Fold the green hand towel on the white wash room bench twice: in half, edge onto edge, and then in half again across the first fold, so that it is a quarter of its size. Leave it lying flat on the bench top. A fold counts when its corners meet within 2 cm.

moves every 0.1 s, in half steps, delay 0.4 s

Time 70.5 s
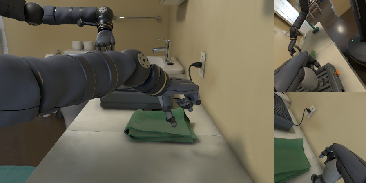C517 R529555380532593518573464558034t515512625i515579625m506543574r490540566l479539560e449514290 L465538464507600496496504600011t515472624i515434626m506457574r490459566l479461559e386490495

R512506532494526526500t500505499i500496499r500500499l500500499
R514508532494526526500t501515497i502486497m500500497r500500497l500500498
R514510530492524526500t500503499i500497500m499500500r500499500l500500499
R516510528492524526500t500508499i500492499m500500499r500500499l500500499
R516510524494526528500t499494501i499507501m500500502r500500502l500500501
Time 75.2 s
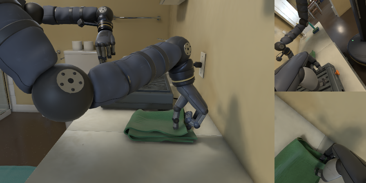C517 R532570390466594502594534496003t515532624i516557626m506543574r490540566l479539559e470527333 L465538464507600496496504600011t515472624i515434626m506457574r490459566l479461559e386490495

Ri500495499
R502500502t499507499
R506500504t500506499i500497499
R506498504t501517494i502486494m500500498r500500499l500500499
R506498504t503529488i505474488m500500497r500500497l500500497
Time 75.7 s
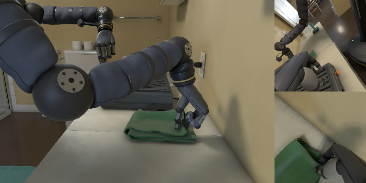C517 R532570390466594502594534496000t515535625i517552626m506543574r490540566l479539559e470527333 L465538464507600496496504600011t515472624i515434626m506457574r490459566l479461559e386490495

Rt504538482i507466481m500500497l501500497
Ri507467481m500500497r500500497
Rm500500497r500500497l501501498
Ri507466480m500500497r500500497l501500498
Rm500500497r500500497l500500498
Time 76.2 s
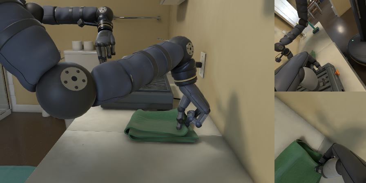C517 R534570391466594502594534496000t515537625i517551625m506543572r490540564l479539557e471526334 L465538464507600496496504600011t515472624i515434626m506457574r490459566l479461559e386490495

R504496500m500500497r500500497l500500498
R506494502m500500497l500500498
R508494504m500500497r500501498l500501498
R506498504
R504498502m500501498l500501499
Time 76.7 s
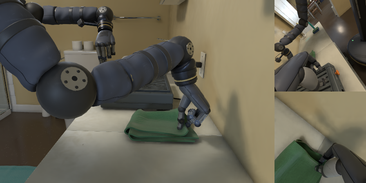C517 R534570391466594502594534496000t515538625i517552626m506544567r491540560l479539554e471526334 L465538464507600496496504600011t515472624i515434626m506457574r490459566l479461559e386490495

Rr499501499l500501499
Rm500501499
Rr499501499l500501499
hold
R500500500t503531485i506470484m500500501r500501500l500500501
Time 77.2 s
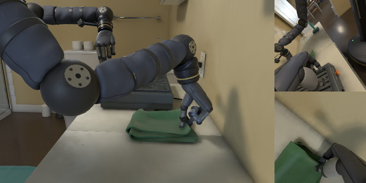C517 R536569392466594502594534496000t515538625i517552626m506544563r491541557l479541552e472526336 L465538464507600496496504600011t515472624i515434626m506457574r490459566l479461559e386490495

R500502500t502513494i502491495m500499505r500499504l500500503
R502502502t500493498i499512500m500501507r500499508l500499505
R504502502t500487500i498516500m500499509r500499505l501498504
R504500500500500498500t500485500i498516499r500500503l500499503
R504500500500500496500t500491501i499508500m500499504r500500502
R504498498500500496500t500498500i500502500l500500502
R504498500500500496500r500500502
R506498500500500494500i500499500r500500502
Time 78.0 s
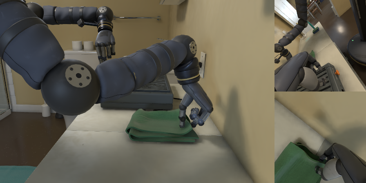C517 R536569392466594502594534496009t515530624i516564626m506544572r490540563l478540556e472526336 L465538464507600496496504600011t515472624i515434626m506457574r490459566l479461559e386490495

R504498500498500492500l501500501
R506496498498500490500
R508492500500500490500l501499501
R504482500500500492500
R500470498500500492500t500499500i500501500
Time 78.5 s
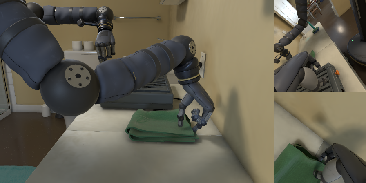C517 R538569392470595501595530496016t515525624i515569625m506543574r490540566l478540558e471526335 L465538464507600496496504600011t515472624i515434626m506457574r490459566l479461559e386490495

R490456494500498490500t500496500i500503500
R478446492500498488500t500499500i500501500
R458444485498496486500t500493500i500507500
R436450479498492484500t500498500i500503500e479496438
R422464473500490480500t500492500i500507500
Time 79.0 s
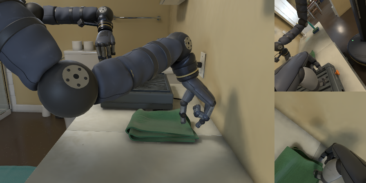C517 R539564392479598501598521496017t515525624i515569625m506544574r490540566l479539559e471525332 L465538464507600496496504600011t515472624i515434626m506457574r490459566l479461559e386490495

R412478469500490480500
R410490467500490480500
R414500467500490482500
R428506473500492486500
R446508481502494490500
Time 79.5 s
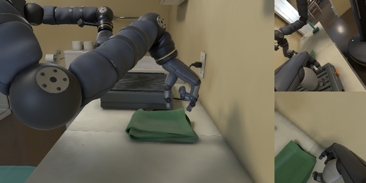C517 R527552387493600500600507501025t515519624i515575626m506544574r490540566l479539559e466525319 L465538464507600496496504600011t515472624i515434626m506457574r490459566l479461559e386490495

R468506490500496494500
R488502496
R498500500500500500500
R500500500
hold
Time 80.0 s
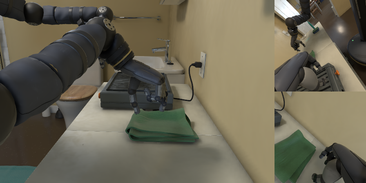C517 R507552379509600501599491509032t515514624i515579626m506544574r490540566l479539559e452524302 L465538464507600496496504600011t515472624i515434626m506457574r490459566l479461559e386490495

R508500500500502502500t500492500i500509500
R524502504500502506500t500483500i500517500
R542502511500504510500t500482500i500518500e532496524
R558502513500504514500
R568506515500506518500
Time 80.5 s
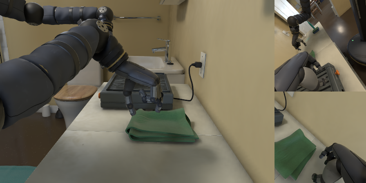C517 R505552379510599501599490509032t515514624i515579626m506544574r490540566l479539559e451524301 L465538464507600496496504600011t515472624i515434626m506457574r490459566l479461559e386490495

R568508517500506520500
R566510519500506520500
R560516517500506518500
R552520515500506518500
R544522513500506518500
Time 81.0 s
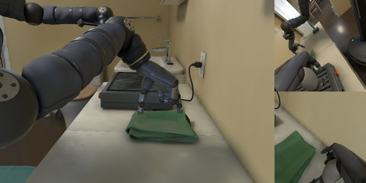C517 R519553382497600500600503505062t515495624i515599626m506544574r490540566l479539559e462524311 L465538464507600496496504600011t515472624i515434626m506457574r490459566l479461559e386490495

R534526511500506516500
R524528506500506514500
R516528504500504512500
R510524502500504510500
R502526502500504508500
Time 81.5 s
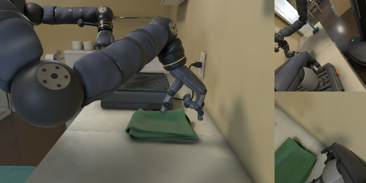C517 R532558386480598501598520500062t515495624i515599626m506544574r490540566l479539559e469524323 L465538464507600496496504600011t515472624i515434626m506457574r490459566l479461559e386490495

R498530500
R496528500
R496522500
R492512500
R488504500
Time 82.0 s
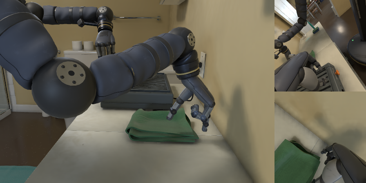C517 R535565387469595501595531496062t515495624i515599626m506544574r490540566l479539559e471524330 L465538464507600496496504600011t515472624i515434626m506457574r490459566l479461559e386490495

R486500500
R488500502
R488500502
R488500502
R492500500
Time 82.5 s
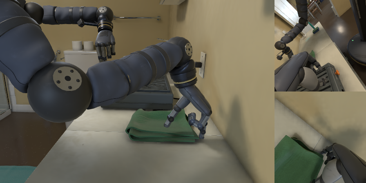C517 R533570387469595501595531495062t515495624i515599626m506544574r490540566l479539559e469526329 L465538464507600496496504600011t515472624i515434626m506457574r490459566l479461559e386490495

hold
hold
R500498500
R498496500
R494494500
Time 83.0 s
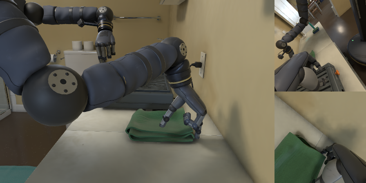C517 R531570387469595501595531495062t515495624i515599626m506544574r490540566l479539559e468527328 L465538464507600496496504600011t515472624i515434626m506457574r490459566l479461559e386490495

R492492500
R492492500
hold
R500498500
R506494500
R510486500t500504500i500496500
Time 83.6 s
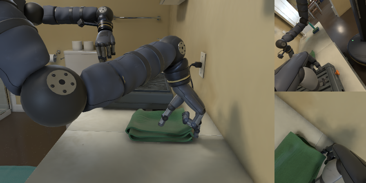C517 R530569387469595501595531495062t515495624i515599626m506544574r490540566l479539559e468527327 L465538464507600496496504600011t515472624i515434626m506457574r490459566l479461559e386490495

R512480500500500494500t500512500i500488500
R508476500498500490500
R500474500498500490500
R492472502500500492500t500508500i500493500m500500499r500500499
R486480502t500502500i500498500m499500500r500500499
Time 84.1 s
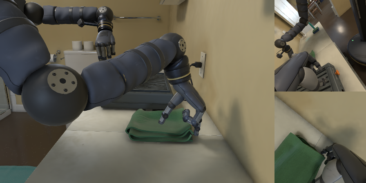C517 R531567387470595502595530495057t515497625i515596626m506544574r490540566l479539559e469526327 L465538464507600496496504600011t515472624i515434626m506457574r490459566l479461559e386490495

R482488504t500509500i500491500m500500499
Rt501519498i501481498m500500497r500500497l500500498
Rt500499500i500501500m500500501r500500501l500500501
Rr500500501l500500501
R498500500m500500502
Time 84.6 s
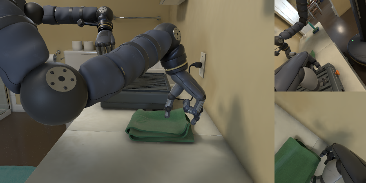C517 R530561388476597501597524495039t515510625i515584626m506544574r490540566l479539559e468525325 L465538464507600496496504600011t515472624i515434626m506457574r490459566l479461559e386490495

hold
Rt500499500
R508498498t500492500i500508500
R518496498
R526500496
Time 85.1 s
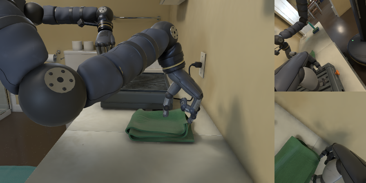C517 R529560388476597501597524495037t515511625i515583626m506544574r490540566l479539560e468526325 L465538464507600496496504600011t515472624i515434626m506457574r490459566l479461559e386490495

R530508496
R526520496
R518530498
R512534500500500500500
R506534500500500502500
